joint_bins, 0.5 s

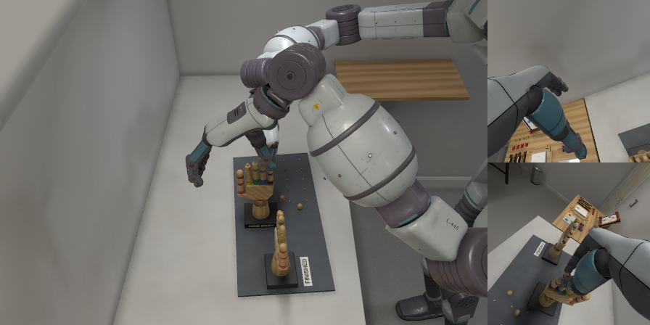R joints 75 44 -66 95 95 -67 -38, 683 -110 270, 0 0 -100, 16 99 0, 1, tips 22 42 153, 24 71 155, 9 56 79. L joints 87 33 -42 90 49 -101 35, 805 206 568, 0 0 -100, -100 0 0, 119, tips 22 14 152, 30 -130 154, 6 -130 154. Torso joints 554. Base. Camera 841 861 1215, -6 -72 -69, -99 14 -5

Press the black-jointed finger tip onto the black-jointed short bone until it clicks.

128 128 128 127 128 128 128 0 128 128 128 128 128 128 128 128 128 128 128 128 127 128 128 128 255 128 128 128 128 128 128 128 128 128 128 128 128 128
